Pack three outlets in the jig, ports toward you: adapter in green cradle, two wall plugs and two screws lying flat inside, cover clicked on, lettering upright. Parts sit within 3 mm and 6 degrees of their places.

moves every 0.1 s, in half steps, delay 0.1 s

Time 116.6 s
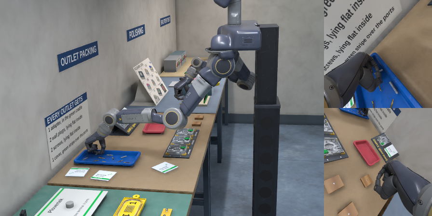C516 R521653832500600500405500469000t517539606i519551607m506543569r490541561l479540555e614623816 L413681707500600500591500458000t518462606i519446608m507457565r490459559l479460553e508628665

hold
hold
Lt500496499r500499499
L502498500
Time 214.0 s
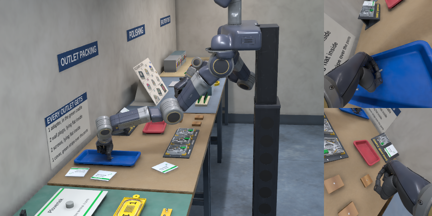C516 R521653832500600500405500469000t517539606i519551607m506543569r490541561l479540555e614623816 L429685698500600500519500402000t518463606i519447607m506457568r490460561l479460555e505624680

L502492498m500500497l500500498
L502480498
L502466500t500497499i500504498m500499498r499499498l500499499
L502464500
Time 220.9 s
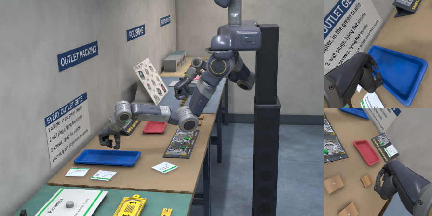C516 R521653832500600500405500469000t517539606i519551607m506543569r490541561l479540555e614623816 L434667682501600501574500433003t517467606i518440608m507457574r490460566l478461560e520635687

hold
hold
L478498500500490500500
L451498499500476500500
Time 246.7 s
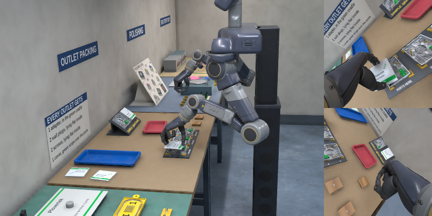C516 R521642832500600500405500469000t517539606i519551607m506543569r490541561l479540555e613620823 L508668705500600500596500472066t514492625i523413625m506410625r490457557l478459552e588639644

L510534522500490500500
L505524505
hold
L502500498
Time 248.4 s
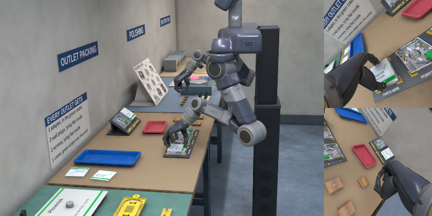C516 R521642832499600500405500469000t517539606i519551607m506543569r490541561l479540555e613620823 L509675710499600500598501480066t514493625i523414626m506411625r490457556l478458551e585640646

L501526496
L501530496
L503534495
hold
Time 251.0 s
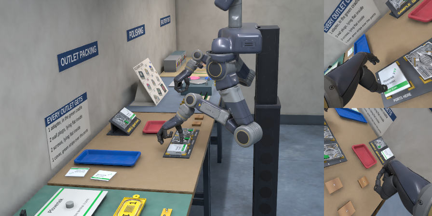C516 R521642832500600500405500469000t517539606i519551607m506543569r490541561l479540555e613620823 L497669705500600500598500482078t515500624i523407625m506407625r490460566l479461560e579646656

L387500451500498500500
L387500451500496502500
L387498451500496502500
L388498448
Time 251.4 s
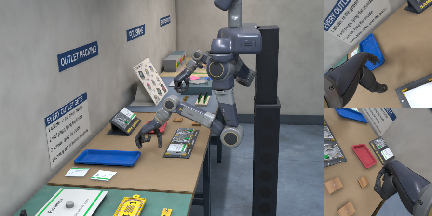C516 R521642832500600500405500469000t517539606i519551607m506543569r490541561l479540555e613620823 L475669695500600500599500484078t515500624i523407625m506407625r490460566l479461560e567650667

L388498448498498502500
L389498450498496502500
L389498452500496502500
L389498450500496502500
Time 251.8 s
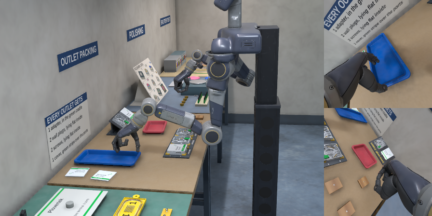C516 R521642832500600500405500469000t517539606i519551607m506543569r490541561l479540555e613620823 L449669685501600500599499485078t515500624i523407625m506407625r490460566l479461560e545649677

L389500450498496502500e397460518
L387500451
L389500452498498502500
L391498452498496502500
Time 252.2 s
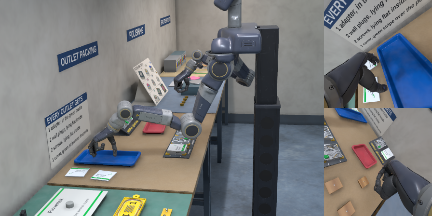C516 R521642832500600500405500469000t517539606i519551607m506543569r490541561l479540555e613620823 L421668673501600501599500488078t515500624i523407625m506407625r490460566l479461560e516637680

L404498457
L428500465
L457500478498498502500
L484500491
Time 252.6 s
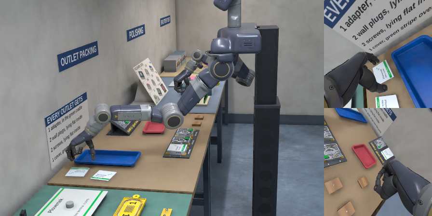C516 R521642832500600500405500469000t517539606i519551607m506543569r490541561l479540555e613620823 L403668665500600501599500489078t515500624i523407625m506407625r490460566l479461560e503626676

hold
hold
hold
hold
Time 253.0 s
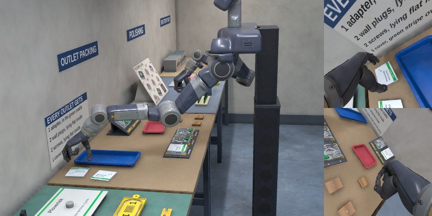C516 R521642832500600500405500469000t517539606i519551607m506543569r490541561l479540555e613620823 L401668664500600500599500490078t515500624i523407625m506407625r490460566l479461560e502625675

L493520493500502500500
L485540487500504500500
L489546488500504500500
L495540493
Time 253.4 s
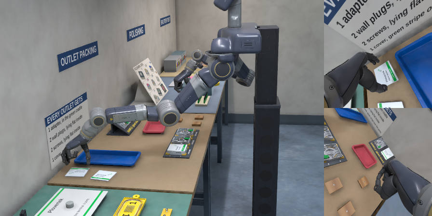C516 R521642832500600500405500469000t517539606i519551607m506543569r490541561l479540555e613620823 L399673663500600500599500488078t515500624i523407625m506407625r490460566l479461560e500623673

L500530498
L502518500
L502508500
hold
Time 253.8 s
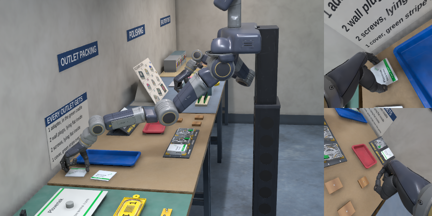C516 R521642832500600500405500469000t517539606i519551607m506543569r490541561l479540555e613620823 L398680663500600500599500487078t515500624i523407625m506407625r490460566l479461560e499622671

hold
Lt500494500i500505500m500504500
Lt500487500i500512500m500512500
Lt500495500i500501500m500504500
Lt500489500i500505500m500505499r500500499l500500499
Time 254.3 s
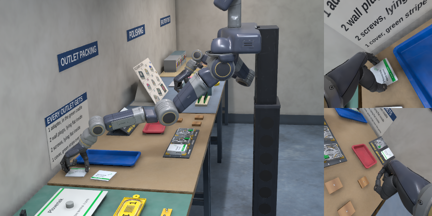C516 R521642832500600500405500469000t517539606i519551607m506543569r490541561l479540555e613620823 L398680663500600500599500487066t515494624i523414625m506412625r490460566l479461560e499622671

Lt501478499i499509500m500510499r500500497l501500497
Lt502470497i499514500m500514498
Lr500500497l501499497
Li499513499r500500497
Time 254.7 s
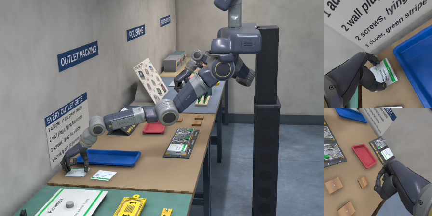C516 R521642832500600500405500469000t517539606i519551607m506543569r490541561l479540555e613620823 L398680663500600500599500487066t514493625i523414626m507411625r491460563l479461557e499622671

Ll500500498
Lr500500497l500500498
hold
Lr499499497l500499498
L504494497
L504488497
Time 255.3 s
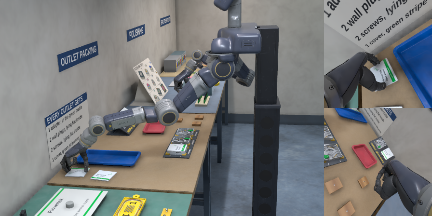C516 R521642832500600500405500469000t517539606i519551607m506543569r490541561l479540555e613620823 L398680663500600500599500487066t514493625i524414626m507411625r490460559l479460553e499622671

L500476500t503471496r500499499l500499498
L502464500
L502450500
L502448500r500499499
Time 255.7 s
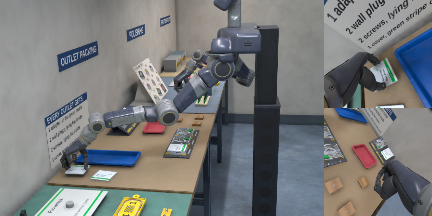C516 R521642832500600500405500469000t517539606i519551607m506543569r490541561l479540555e613620823 L398675662500600500599500487065t514493625i524414626m507411625r490459557l478458551e500622672

L502464500
hold
hold
hold
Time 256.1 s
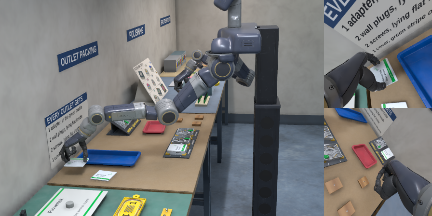C516 R521642832500600500405500469000t517539606i519551607m506543569r490541561l479540555e613620823 L398668663500600500599500487065t514493625i524414626m507411625r490458556l478458551e499622673

L527498515500512500500
L556498536500522500500
L581500552500530500500
L595498561500536500500
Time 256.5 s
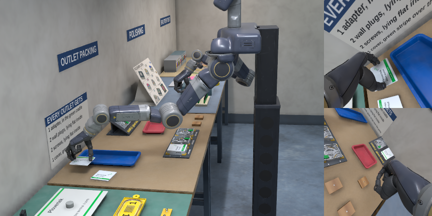C516 R521642832500600500405500469000t517539606i519551607m506543569r490541561l479540555e613620823 L406668668500600500597500477065t514493625i524414626m507411625r490458556l478458551e504627675

L602500566500540500500
L603500568502542498500
L601500568502542498500
L600500566500540498500
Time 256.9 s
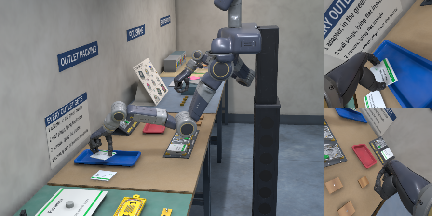C516 R521642832500600500405500469000t517539606i519551607m506543569r490541561l479540555e613620823 L428668682499600500586500449065t514493625i524414626m507411625r490458556l478458551e519639679

L602500566500540498500
Rt500501499 L603500568502540498500
L603500568502540498500
L602500566502540498500
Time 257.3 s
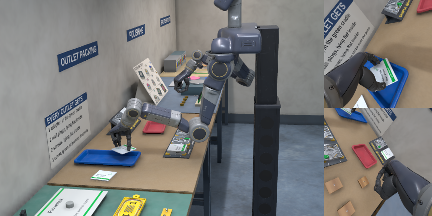C516 R521642832500600500405500469000t517539605i519551607m506543569r490541561l479540555e613620823 L450668697499600499567500426065t514493625i524414626m507411625r490458556l478458551e533646679

L602500566502540498500
L602500566502540500500
L602500566500540500500
L602500566500540498500
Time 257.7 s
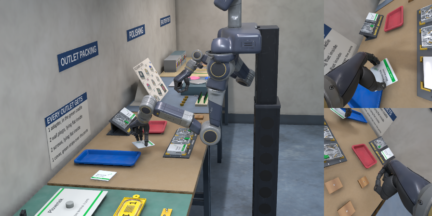C516 R521642832500600500405500469000t517539605i519551607m506543569r490541561l479540555e613620823 L472668712499600500542500409065t514493625i524414626m507411625r490458556l478458551e546649676

L600500566502540498500
L600500564502540498500
L602500564500540498500
L600500564500540500500
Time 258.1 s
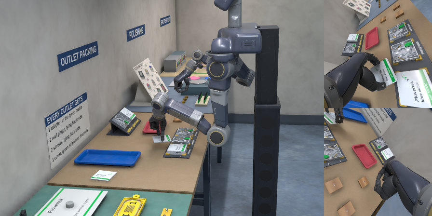C516 R521642832500600500405500469000t517539605i519551607m506543569r490541561l479540555e613620823 L494668727500600499513499401065t514493625i524414626m507411625r490458556l478458551e555650673

L598500563502538500500
L591502558502536500500
L562520539502524498500
Rt501502500 L530536517502510498500
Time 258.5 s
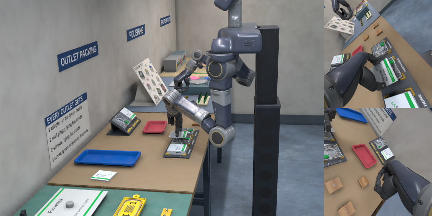C516 R521642832500600500405500469000t517539605i519551607m506543569r490541561l479540555e613620823 L514669740499600500485499401065t514493625i524414626m507411625r490458556l478458551e559650670

L511528502500504500500
hold
hold
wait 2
L500506498502498500500
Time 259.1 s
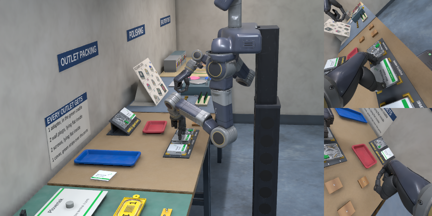C516 R521642832500600500405500469000t518539606i519551607m506543569r490541561l479540555e613620823 L516674741500600499482499402065t514493625i524414626m507411625r490458556l478458551e560650669

L500512498
L500508498
hold
hold
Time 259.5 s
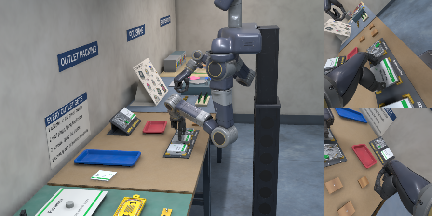C516 R521642832500600500405500469000t518539606i519551607m506543569r490541561l479540555e613620823 L516675741500600500483500402065t514493625i524414626m507411625r490458556l478458551e561650668

L500510498
L500516498
L502520498
L501526496
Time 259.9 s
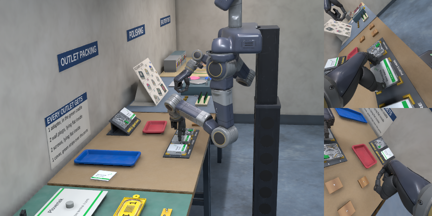C516 R521642832499600500405500469000t518539606i519551607m506543569r490541561l479540555e613620823 L516675742499600501483501402066t514494625i524415625m507412625r490458556l478458551e561650668

L501532496
L499534496
L499534494
hold
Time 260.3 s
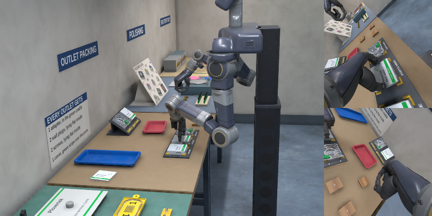C516 R522642832499600500405499469000t518539606i519551607m506543569r490541561l479540555e613620823 L516675742499600502483501402066t514495624i524416625m507413624r490458556l478458551e561650668

Rt500501499 L499526494
L499518494
L499510494
L501502494
hold
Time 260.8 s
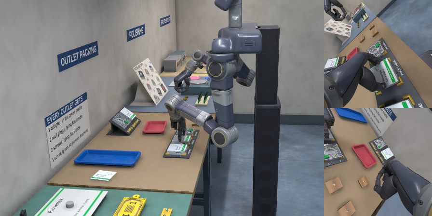C516 R521642832500600500405500469000t517539606i519551607m506543569r490541561l479540555e613620823 L516675742500600501482501402065t514494624i524415625m507412625r490458556l478458551e561650668

hold
hold
Lt503474497i499510500m499512499r500499500l500500501
Lt502486500i500503501m499506500r500501504l501501503
Lt501500500i500495500m499498500r500502508l501502507
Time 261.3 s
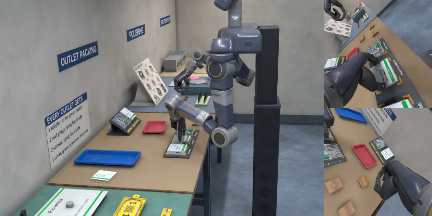C516 R521642832500600500405500469000t517539606i519551607m506543569r490541561l479540555e613620823 L516675742500600501483501402065t514493624i523415626m507411625r490458556l478458551e561650668

Lt501506500i500493500m499496500l500502505
Lt501507500i500492499m499496500
Lt501508499i500493499m500496500r500500502l500500502
Lt501506499i500497499m500499500r500500502
